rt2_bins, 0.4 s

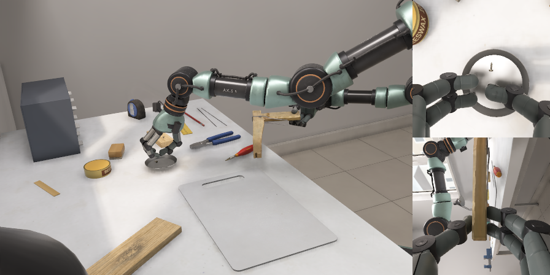R 439 8 817, 21 98 1, -1 1 -100, 9, tips 0 -14 145, 12 12 146, -12 11 146. L 743 369 796, 40 7 -91, -45 -85 -26, 7, tips 0 13 129, 12 -11 131, -12 -11 131. Camera 149 1296 1302, 39 -83 -39, -91 -41 -6

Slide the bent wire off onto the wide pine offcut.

0 128 128 128 128 128 128 255 128 128 128 128 128 128 128 128 128 118 122 154 128 128 128 241 128 128 128 128 128 128 128 128 128
